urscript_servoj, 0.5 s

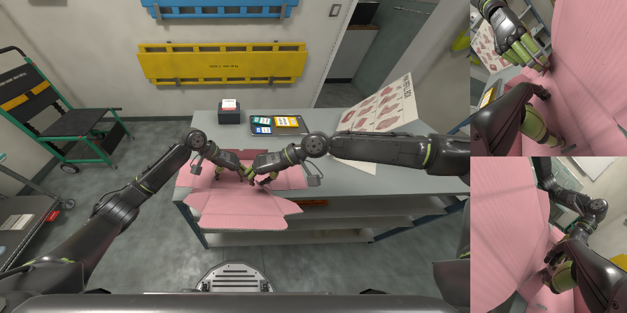R joints 94 51 -111 114 115 -34 -43, 390 -82 920, 1 14 -99, 5 99 14, 16, tips 17 36 120, 22 67 124, 6 68 122, -10 41 63, -21 39 56. L joints 43 21 -45 93 71 -82 -42, 445 20 866, 0 -2 -100, 2 100 -2, 85, tips 16 6 124, 24 -93 126, 7 -95 125, -10 -41 63, -22 -39 57. Torso joints 422. Base. Head 0 49. Camera 97 0 1389, 66 0 -75, 0 -100 0
servoj([1.6332, 0.8869, -1.9313, 1.9846, 2.0048, -0.5922, -0.7493]) # right
rq_move(213) # right
set_thumb([0.017, 0.036, 0.120]) # right
set_index([0.022, 0.067, 0.124]) # right
set_middle([0.006, 0.068, 0.122]) # right
set_ring([-0.010, 0.041, 0.063]) # right
set_little([-0.021, 0.039, 0.056]) # right
servoj([0.7589, 0.3678, -0.7832, 1.6284, 1.2459, -1.4255, -0.7332]) # left
rq_move(29) # left
set_thumb([0.016, 0.006, 0.124]) # left
set_index([0.024, -0.093, 0.126]) # left
set_middle([0.007, -0.095, 0.125]) # left
set_ring([-0.010, -0.041, 0.063]) # left
set_little([-0.022, -0.039, 0.057]) # left
set_torso([0.422])
set_base([0.000, 0.000, 0.0000])
set_head([0.0013, 0.8495])

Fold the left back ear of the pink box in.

servoj([1.5919, 0.8247, -1.9344, 1.9750, 2.0295, -0.5978, -0.8422]) # right
rq_move(123) # right
set_thumb([0.015, 0.007, 0.125]) # right
set_index([0.023, 0.073, 0.126]) # right
set_middle([0.007, 0.073, 0.125]) # right
set_ring([-0.010, 0.041, 0.066]) # right
set_little([-0.021, 0.039, 0.059]) # right
servoj([0.7422, 0.3668, -0.7991, 1.6062, 1.2270, -1.4144, -0.7485]) # left
rq_move(69) # left
set_thumb([0.015, 0.000, 0.125]) # left
set_index([0.024, -0.094, 0.126]) # left
set_little([-0.021, -0.039, 0.057]) # left
